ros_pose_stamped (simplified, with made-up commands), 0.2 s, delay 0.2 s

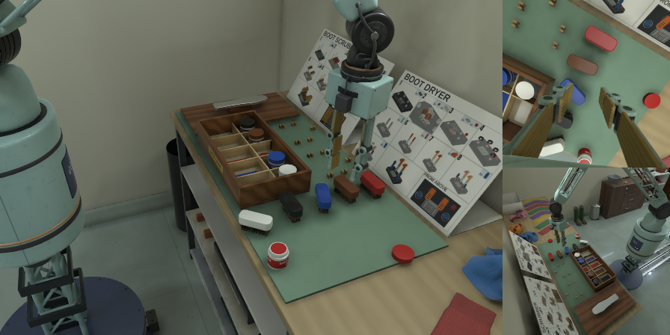R 783 -322 945, -1 1 -100, 34 -94 -2, 56. Base. Camera 229 -1028 1525, 32 76 -56, 92 -39 0
pose: {position: {x: 0.7827, y: -0.3218, z: 0.9449}, orientation: {x: -0.985, y: -0.171, z: 0.002, w: 0.007}}
gripper: {position: 0.0558}
base: {forward: 0.0000, left: 0.0000, turn_left: 0.000}

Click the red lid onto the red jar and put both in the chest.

pose: {position: {x: 0.8023, y: -0.4183, z: 0.9421}, orientation: {x: -0.992, y: -0.126, z: 0.002, w: -0.002}}
base: {forward: -0.0001, left: 0.0000, turn_left: 0.000}
